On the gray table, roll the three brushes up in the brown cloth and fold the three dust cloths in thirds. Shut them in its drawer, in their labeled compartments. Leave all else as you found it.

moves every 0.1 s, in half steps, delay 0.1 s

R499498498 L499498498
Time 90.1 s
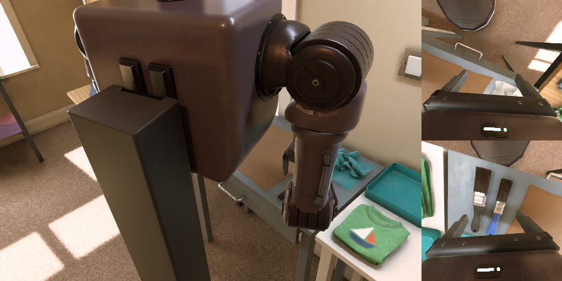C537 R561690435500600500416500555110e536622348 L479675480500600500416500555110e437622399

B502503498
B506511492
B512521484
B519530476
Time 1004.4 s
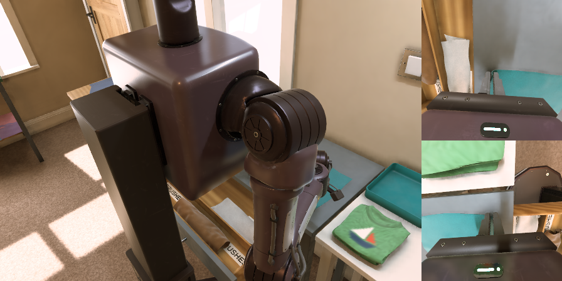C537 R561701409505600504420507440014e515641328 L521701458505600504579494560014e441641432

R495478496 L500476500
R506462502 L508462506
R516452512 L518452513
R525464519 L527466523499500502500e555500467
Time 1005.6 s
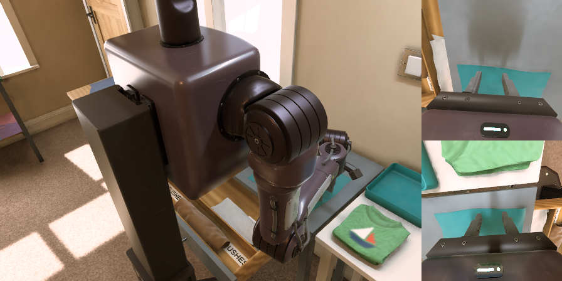C537 R575694419500600500420500440045e521642346 L536694471499600500580501560046e464641429

R495498496
hold
hold
R502500501 L500500500
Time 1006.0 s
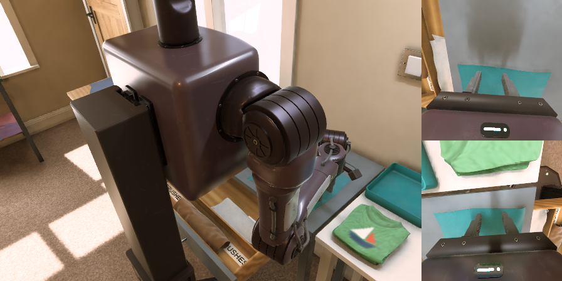C537 R574694419500600501420500440045e521642346 L536694470500600500580500560046e464641429

L501500498
hold
hold
hold
hold
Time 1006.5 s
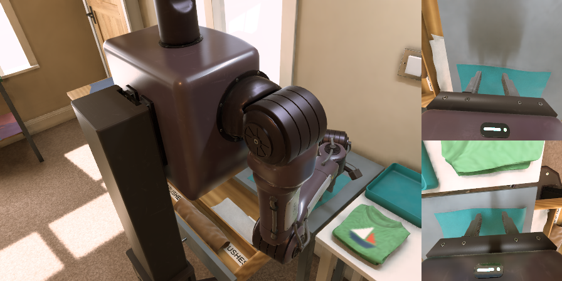C537 R575694419500600501420500440045e521642346 L536694470500600500580500560046e464641430

R495510496 L494508495
R492520494 L490518493
R489522492498500499500 L490522493
R490520493 L490520493
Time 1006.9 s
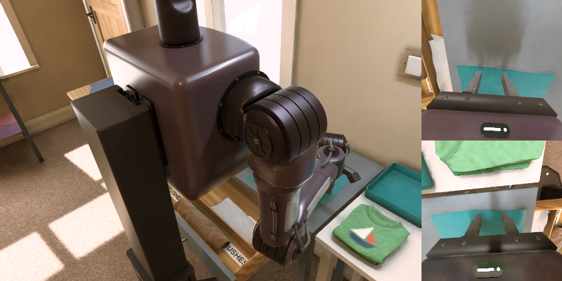C537 R574697419500600500420500440045e521642345 L535697469499600500580500560046e462642431

R494524495 L491524496
R495526496 L497528498
R497518498 L498518499
hold
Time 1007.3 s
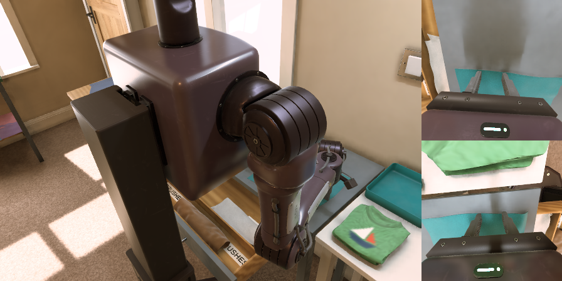C537 R573703418500600500420500440045e522642343 L534703469499600500580500560046e458642436

hold
hold
R500498497
hold
hold
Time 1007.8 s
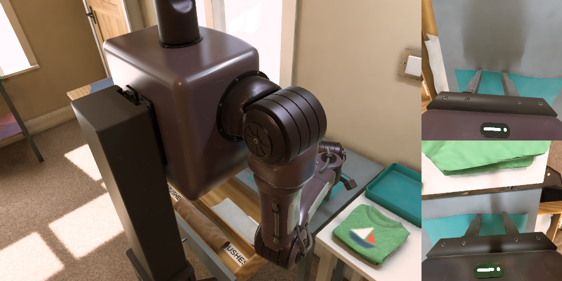C537 R573703418501600500420500440045e522642343 L534703469500600500580500560046e458642436

R498496499 L498498499
hold
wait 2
R498500499
R500504497 L498502499
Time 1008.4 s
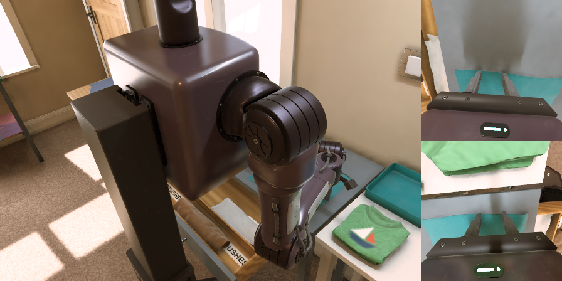C537 R573703418500600500420500440045e522642343 L534703469500600500580500560046e458642435

R500506497 L498504499
R498504499 L498504499
R498504499 L498504499
L498504499
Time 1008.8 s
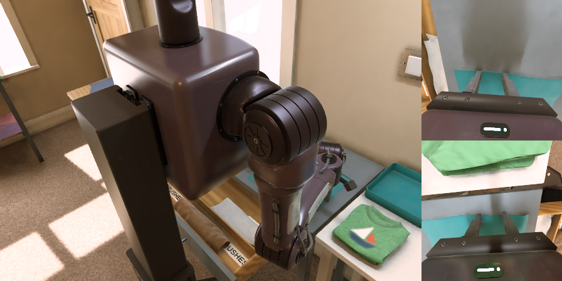C537 R573704418501600500420500440045e522642343 L534704469500600500580500560046e457642436

L498504499
R500502500
hold
hold
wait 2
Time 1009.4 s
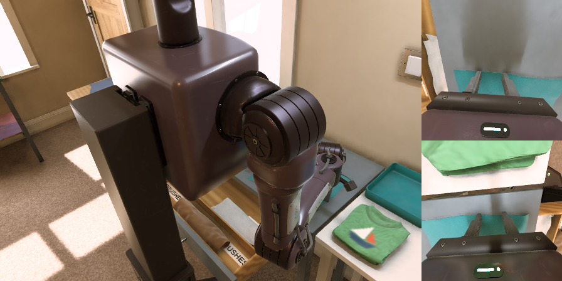C537 R573704418500600500420500440045e522642343 L534704469500600500580500560046e457642437

R498502499500500500497 L498504499500500500497
R498502499500500500496
R500502500500500500508
L498502499500500500508
L498502499500500500497
R498502499500500500497 L498504499
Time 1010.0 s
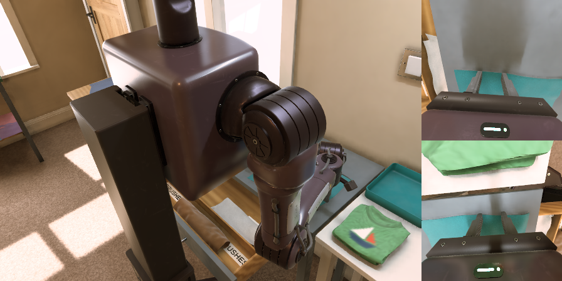C537 R573704418500600500420500440043e522642344 L534704469500600500580500561043e457642437

hold
L498504499500500500508
R498504499 L498504499500500500497
R498504499500500500497
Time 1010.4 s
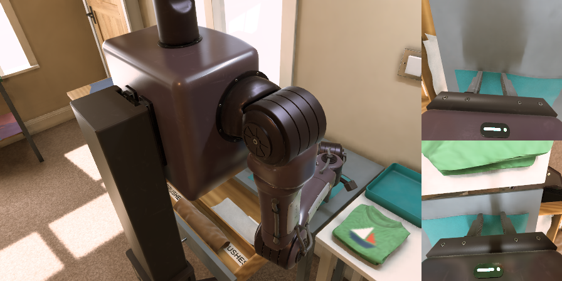C537 R573704418500600500420500440039e522642344 L534704469500600500580500561041e457642437

hold
R498504499500500500497
L497502498500500500497
R498504496500500500497
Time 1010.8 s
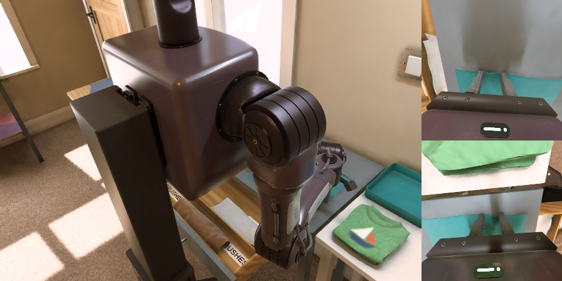C537 R573704418500600500420500440033e522642344 L534704469500600500580500561036e457642437

L498504499500500500497
R497504498500500500497
L497504498500500500497
R498504499498500499497
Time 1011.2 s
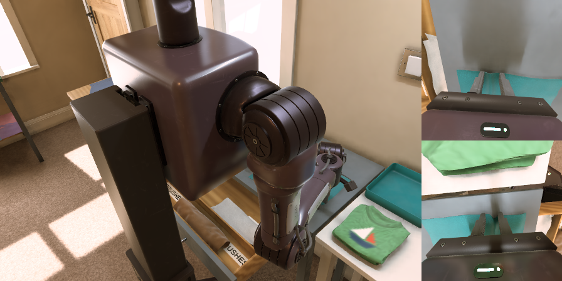C537 R573704418500600500420500440027e522642343 L534704469500600500579500561030e457642437

L498504499500500500497
R500504497500500500497
L498504499500500500497
R498506499500500500497
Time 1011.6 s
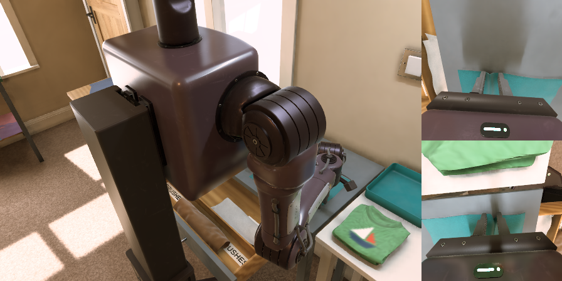C537 R573704418500600500420500440022e522642343 L534704469500600500579500561025e457642437

L498504499500500500497
R500506497500500500497
L498502499500500500497
R498506499500500500497
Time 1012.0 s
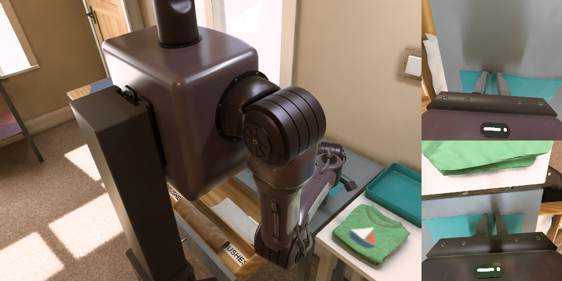C537 R573704418500600500420500440016e522642343 L534704469500600500579500561019e457642437

L498504499500500500497
R498506499500500500497
L498504499500500500497
R500504497498500499497
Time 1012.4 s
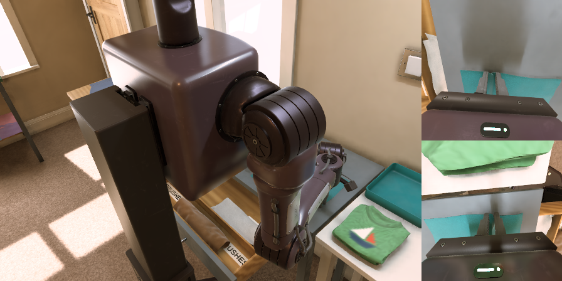C537 R573704418500600500420500440011e522642343 L534704469500600500579500561013e457642437

L498504499500500500497
R498504499500500500497
L497504498500500500497
hold
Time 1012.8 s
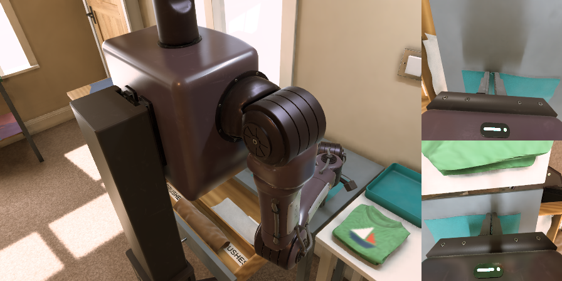C537 R573704418500600500420500440002e522642343 L534704469500600500579500561006e457642437

L498504499500502500497
hold
L498504499500500500500
hold
hold
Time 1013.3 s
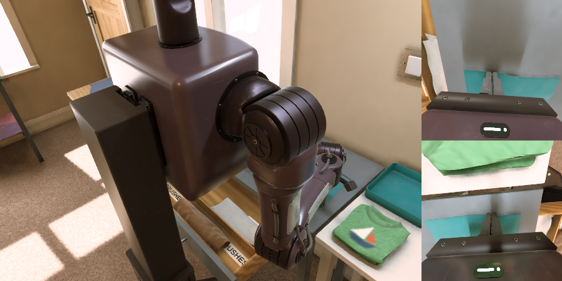C537 R573704418500600500420500440002e522642343 L534704469500600500580500561003e457642437

L498504499500500500508
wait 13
L498504499500500500505
hold
hold
hold
hold
hold
hold
R499478502502500497500 L499476502502500494500
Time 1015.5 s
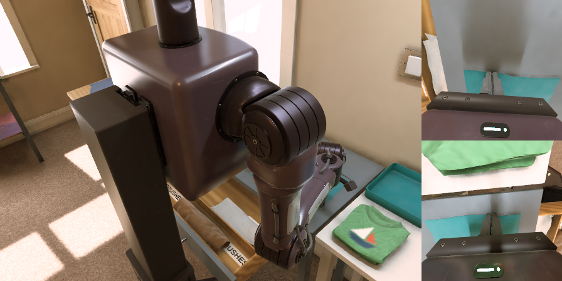C537 R573704418500600500420500440002e522642343 L534704469500600500579500561003e457642437

R501450506506500492500 L502450504504502491500
R503442510507500490500 L504442508507502490500
R504450511507500490500 L504450511507500490500
R506454515507500490500 L505454514506500492500
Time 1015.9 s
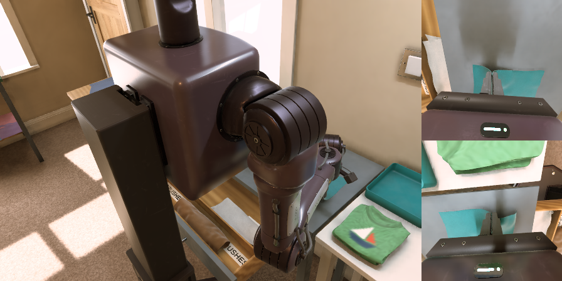C537 R573695419506600504420507440002e521643341 L535694470507600504580492560003e457642432

R506454515506500492500 L506454515506500492500
R508454513506500492500 L509454514508500493500
R508454513507500490500 L508454513509500492500
R505454514508500489500 L505454514508500489500
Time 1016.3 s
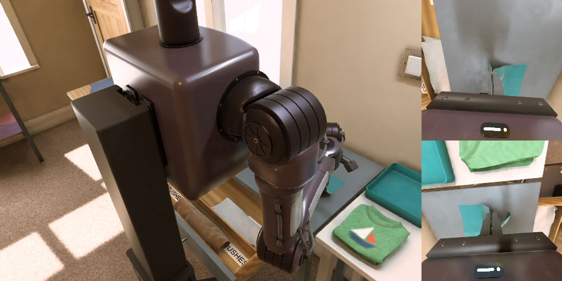C537 R575684423512599509421515440002e523642341 L537684474512599509579485559003e459642428

R502454514510500487500 L500454513510500487500
R500456513511500486500 L500454513511500486500
R503456512511500486500 L502454514512500484500
R502454514511500486500 L502454514512500484500
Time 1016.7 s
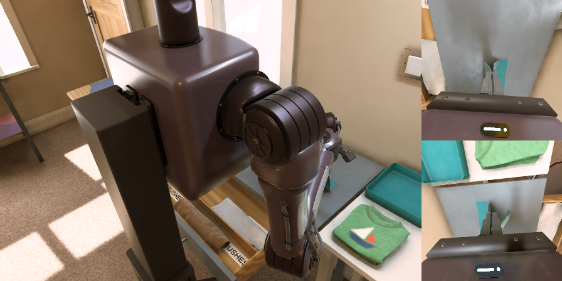C537 R576675426522596516423528442002e526642338 L537674477522596517577472558003e458642426

R501452516512500484500 L502452514512500484500
R502444517516500479500 L499446517516500479500
R499440517518500476500 L498442519518500476500
R496460512513498482500 L497460510511500483500
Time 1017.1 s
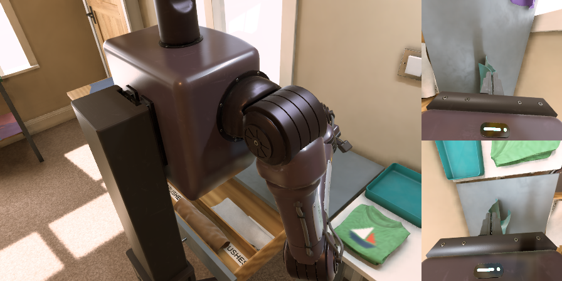C537 R577663430536590526428544446002e535641333 L538663481535589527572455554003e451643430

hold
R498498499502500501500
hold
R498500499
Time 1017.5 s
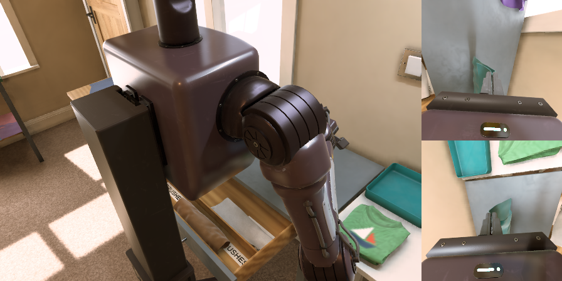C537 R576660431539587530431549448002e541638329 L538660482540587529569450552003e446642434

hold
hold
hold
R497500498 L497498498
